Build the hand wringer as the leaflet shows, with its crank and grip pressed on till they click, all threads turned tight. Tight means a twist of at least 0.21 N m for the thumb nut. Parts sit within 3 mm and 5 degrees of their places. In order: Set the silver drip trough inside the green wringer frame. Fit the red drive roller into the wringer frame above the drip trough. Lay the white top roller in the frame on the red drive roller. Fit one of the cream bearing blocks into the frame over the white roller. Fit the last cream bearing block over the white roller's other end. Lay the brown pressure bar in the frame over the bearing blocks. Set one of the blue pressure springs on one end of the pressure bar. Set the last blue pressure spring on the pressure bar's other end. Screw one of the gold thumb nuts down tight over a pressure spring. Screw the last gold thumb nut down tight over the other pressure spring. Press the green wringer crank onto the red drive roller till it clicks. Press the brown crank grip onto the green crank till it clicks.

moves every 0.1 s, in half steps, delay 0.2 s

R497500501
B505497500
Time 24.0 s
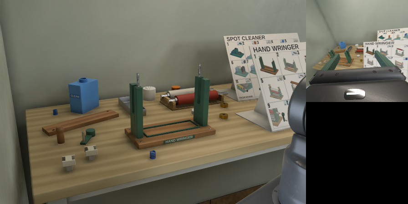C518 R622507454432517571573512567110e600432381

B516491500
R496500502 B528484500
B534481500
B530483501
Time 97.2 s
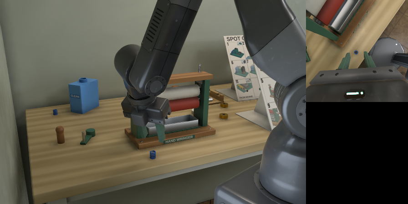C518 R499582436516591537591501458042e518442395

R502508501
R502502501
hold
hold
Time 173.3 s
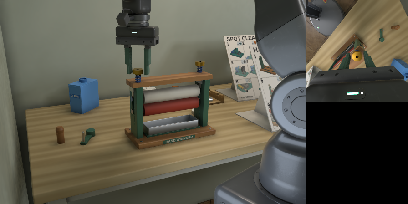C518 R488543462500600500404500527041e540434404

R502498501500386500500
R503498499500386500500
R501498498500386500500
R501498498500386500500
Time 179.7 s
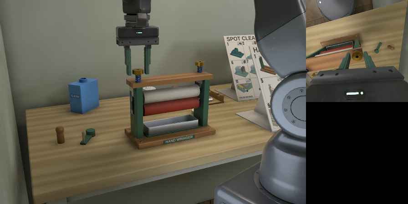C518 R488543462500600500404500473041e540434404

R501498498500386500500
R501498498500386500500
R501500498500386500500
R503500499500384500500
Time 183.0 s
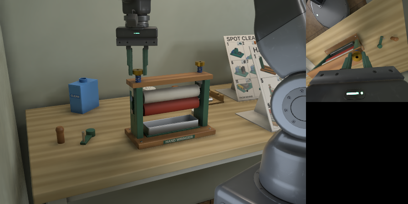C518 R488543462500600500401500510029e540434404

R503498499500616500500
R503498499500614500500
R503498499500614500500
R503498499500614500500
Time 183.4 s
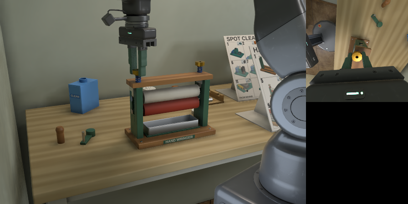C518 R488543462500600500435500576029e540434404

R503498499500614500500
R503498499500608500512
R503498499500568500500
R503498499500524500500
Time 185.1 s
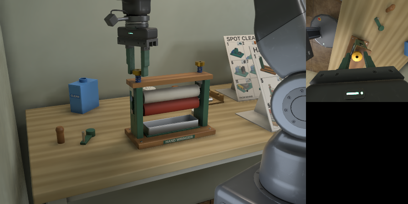C518 R488543462500600500417500556041e540434404

R503498499500386500500
R501498498500386500500
R501500498498386499500
R501500498500386500500
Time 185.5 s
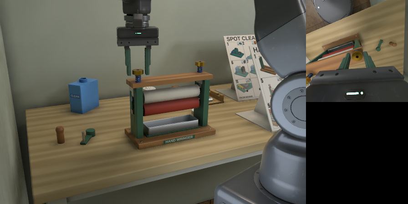C518 R488543462500600500404500474041e540434404

R502500501500386500500
R503498499500384500500
R501498498500384500500
R501498498500386500500
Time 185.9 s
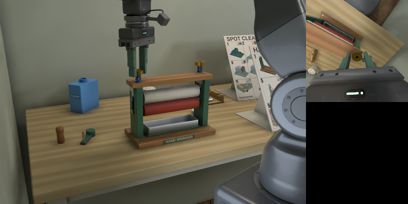C518 R488543462500600500457500410041e540434404

R501498498500386500500
R503500499500386500500
R503500499500386500500
R502498501500386500500
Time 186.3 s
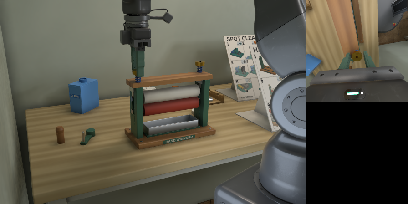C518 R488543462500600500540500408041e540434404

R500498500500386500500
R501498498502392501460
R501500498502432501500
R503500499500476500500
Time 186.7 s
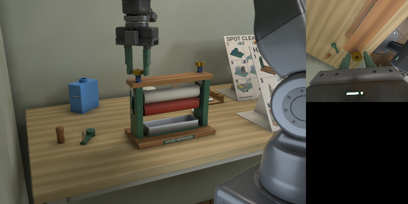C518 R488543463501600500592499460041e540435404

hold
hold
hold
hold
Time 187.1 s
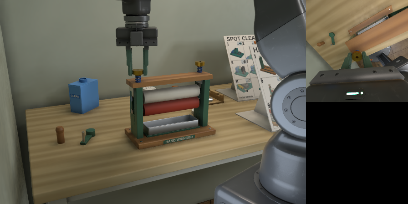C518 R488543462500600500600500500031e540434404

hold
R503498499500548500500
R503498499500596500500
R503498499500614500500
R503498499500614500500
R503498499500614500500
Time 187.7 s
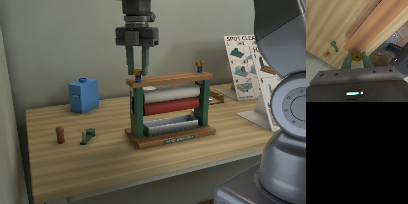C518 R488543462500600500594500466031e540434404

R503498499500614500500
R503498499500614500500
R503498499500616500500
R503498499500616500500
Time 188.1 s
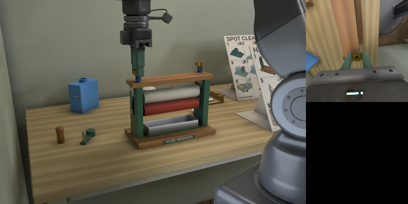C518 R488543462500600500526500403031e540435404

R503498499500614500500
R503498499500614500500
R502498501500614500500
R502498501500614500500
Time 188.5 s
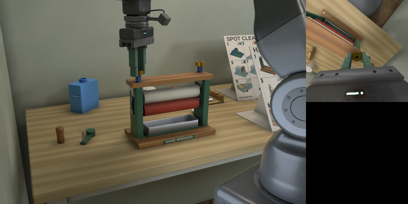C518 R488543462500600500444500417031e540434404

R502498501500616500500
R502498501500616500500
R502498501500614500500
R503498499500614500500
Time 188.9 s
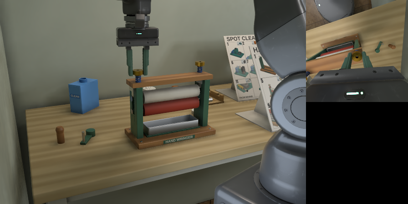C518 R488543462500600500401500489031e540434404

R503498499500614500500
R503498499500614500500
R503498499500616500500
R503498499500616500500
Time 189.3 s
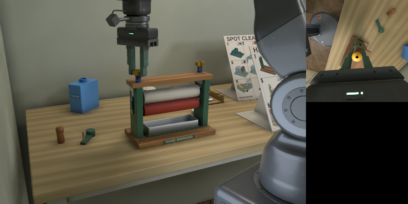C518 R488543462500600500420500560031e540434404

R503498499500616500500
R503498499500616500500
R503498499500608500500
R502498501500568500500
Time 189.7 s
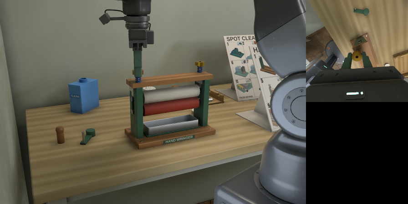C518 R488543462500600500503500600030e540434404

R500498500500528500500
hold
hold
R502498501500504500511
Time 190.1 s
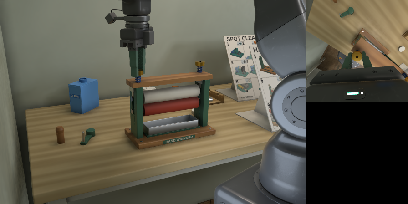C518 R488543462500600500542500591030e540434404

hold
hold
hold
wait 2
R495480501495492501511
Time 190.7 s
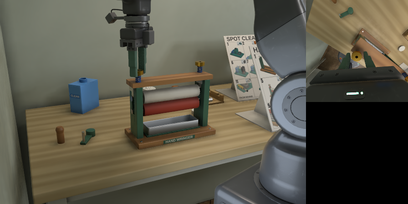C518 R488543463500600500543500590041e540435404

R484468507488484505500
R467494520476468509500
R452532532465452517500
R440552540462446526500
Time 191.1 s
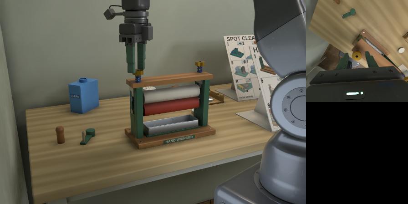C518 R486540463499600496538505592052e540435405

R441554538466448536500
R446550534479454548500
R450546531489462559500
R454542529495470564500
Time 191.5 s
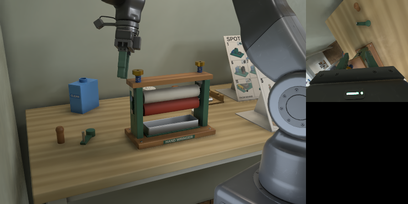C518 R476547470490595471504530595052e527446424

R456544525497474565500
R462542522502480565500
R467542518503484566500
R471544514502482565500
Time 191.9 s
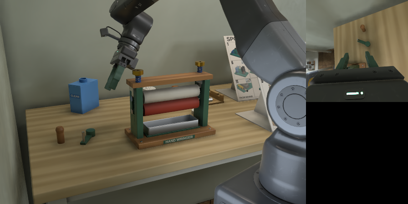C518 R464559478458579456461528588052e525455438

R474550513497478561500
R478554510497468545500
R484554504501462526500
R490544497502466504500
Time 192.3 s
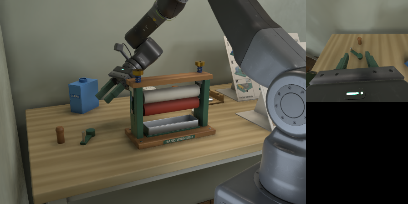C518 R457569481433553448440504580052e524469454

R496532491504474489500
R497522489503486490500
R496516491500496496500
R499508495
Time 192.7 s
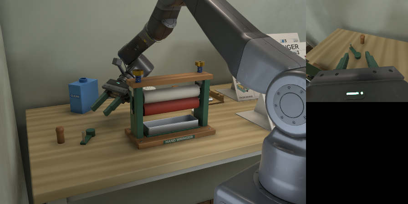C518 R454579482445549433422499563052e517484461

hold
hold
hold
hold
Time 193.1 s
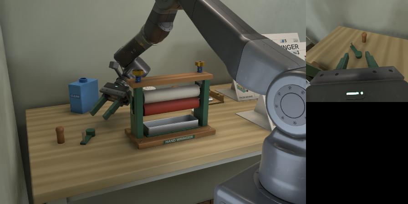C518 R454582481447550432421500561052e516486461

R488514489
R479532481
R476540477
R481538480
R486534480
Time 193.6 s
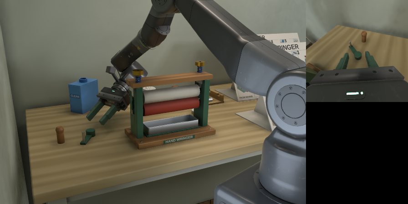C518 R450586478447550432421500561052e513488461

R488528481500500500460
R494518487500500500460
R499508495500502500460
R501500498
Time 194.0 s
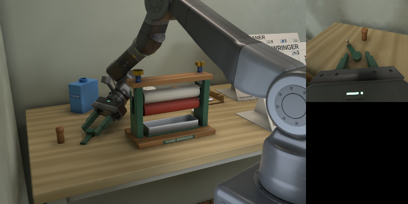C518 R447593474447550431421500561052e510493460

R501498498502500501463
hold
hold
hold
